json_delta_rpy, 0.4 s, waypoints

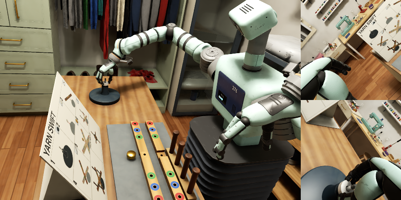R 553 -379 92, 0 -1 -100, 94 35 0, 25, tips 12 19 105, 18 55 105, 4 57 105. L 381 431 371, 0 0 -100, -100 0 0, 81, tips 13 10 103, 18 -89 104, 3 -90 105. Base. Camera 647 684 626, -27 -83 -50, -96 24 13

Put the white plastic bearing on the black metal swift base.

{"right": {"position": {"x": -0.6, "y": -0.1, "z": -8.9}, "thumb": {"thumb_x": 0.0, "thumb_y": -0.8, "thumb_z": 0.0}, "index": {"index_x": 0.0, "index_y": 1.2, "index_z": 0.0}, "middle": {"middle_x": 0.0, "middle_y": 1.1, "middle_z": 0.0}}, "left": {"rotation": {"roll": -0.1, "pitch": 0.0, "yaw": 0.0}}, "base": {"forward": 0.1, "left": 0.1, "turn_left": 0.0}}
